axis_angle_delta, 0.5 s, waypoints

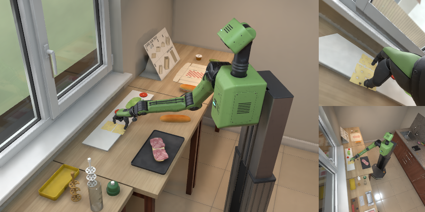R 532 -489 44, 20 -16 -97, 80 -54 26, 37, tips 15 10 125, 15 81 125, 6 44 74, -10 40 66. Base. Camera 607 1194 1281, -15 -82 -55, -99 17 2

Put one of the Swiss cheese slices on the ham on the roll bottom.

position: -2.1 1.4 -1.8; rotation: 0.82 -0.50 0.27 2.9; gripper: 3.5; thumb: 0.0 0.2 0.0; index: 0.0 0.0 0.0; middle: 0.0 0.0 0.0; ring: 0.0 0.0 0.0
base: 0.0 0.0 0.0
